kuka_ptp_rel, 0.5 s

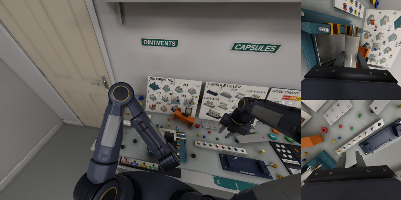R joints -2 13 -17 103 -18 61 24, 410 -340 174, 0 0 -100, -50 -87 0, 30. L joints -17 59 49 131 -111 90 -134, 367 -33 114, 77 0 -64, 64 0 77, 39. Torso joints 589. Base. Camera 54 14 707, 71 13 -69, 18 -98 0

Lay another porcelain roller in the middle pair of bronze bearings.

L: PTP_REL {A1 -0.48, A2 1.77, A3 -1.88, A4 0.11, A5 -1.86, A6 0.10, A7 1.69}
L: GRIP(0.2)
